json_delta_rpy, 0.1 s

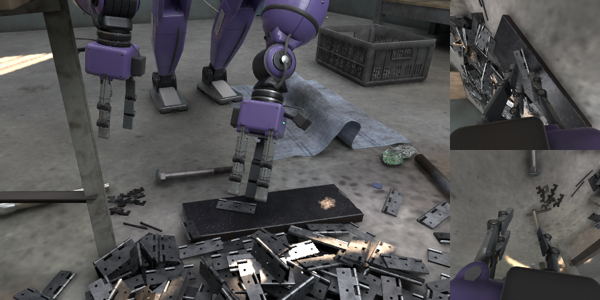R 444 -336 143, 0 -18 -98, 89 -46 9, 60. L 667 -116 56, 39 -38 -84, -61 58 -54, 20. Camera 1181 -395 452, -81 35 -47, 40 92 0

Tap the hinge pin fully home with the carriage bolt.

{"left": {"position": {"x": -1.4, "y": 0.6, "z": -3.2}, "rotation": {"roll": -0.1, "pitch": -0.2, "yaw": -0.9}}}
